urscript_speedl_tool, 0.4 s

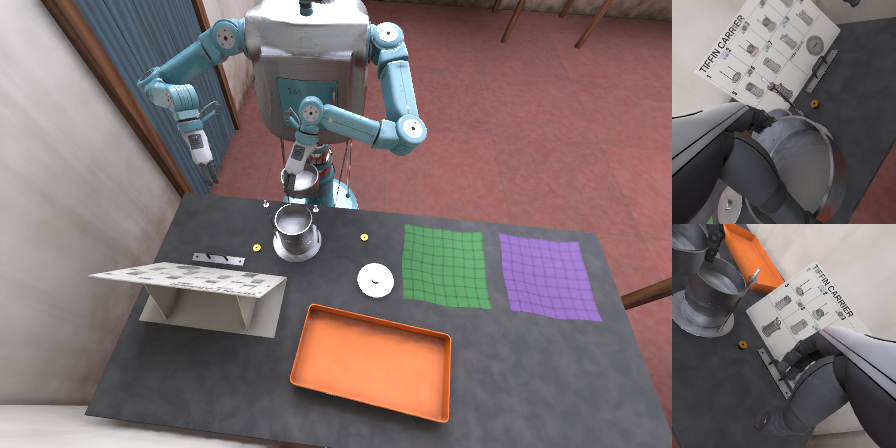R -372 745 629, -1 100 0, 28 0 -96, 55, tips 15 9 125, 21 79 125, 4 79 125. L -104 760 621, 6 99 11, 42 -12 90, 96, tips 16 20 119, 22 -110 121, 4 -108 125. Base. Camera 965, 1 86 51, 100 -2 0

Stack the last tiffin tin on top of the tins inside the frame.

speedl(in_tool([0.000, 0.000, 0.000, 0.00, 0.00, 0.00]), a=5) # right
rq_move(121) # right
set_thumb([0.000, -0.003, -0.002]) # right
set_index([0.000, -0.002, 0.000]) # right
set_middle([0.000, 0.001, 0.003]) # right
speedl(in_tool([-0.039, -0.156, -0.003, 0.00, 0.00, 0.00]), a=5) # left
rq_move(0) # left
set_thumb([0.000, 0.000, 0.000]) # left
set_index([0.000, 0.000, 0.000]) # left
set_middle([0.000, 0.000, 0.000]) # left
set_base([0.000, 0.000, 0.000])
